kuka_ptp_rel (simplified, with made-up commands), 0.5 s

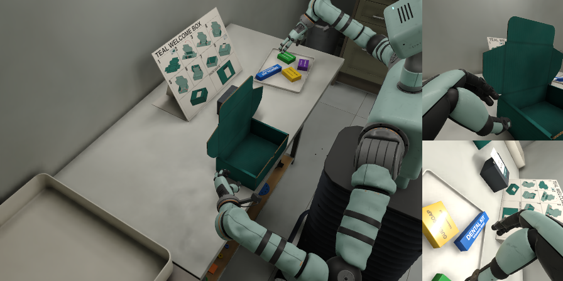R joints 32 62 3 90 117 -98 -31, 525 -401 963, 25 -9 -96, 38 92 1, 81, tips 13 -7 104, 18 86 105, 3 86 105. L joints -8 58 22 105 144 -70 6, 398 362 969, 1 -82 -57, -94 18 -28, 31, tips 13 -17 105, 17 -61 105, 3 -61 105. Torso joints 231. Base. Camera 112 965 1860, 35 -58 -73, -86 -51 0

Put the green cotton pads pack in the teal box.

R: PTP_REL {A1 5.87, A2 -3.73, A3 0.90, A4 -23.31, A5 0.64, A6 -5.32, A7 -19.86}
L: PTP_REL {A1 -3.33, A2 -0.09, A3 0.45, A4 0.33, A5 1.07, A6 3.68, A7 5.49}
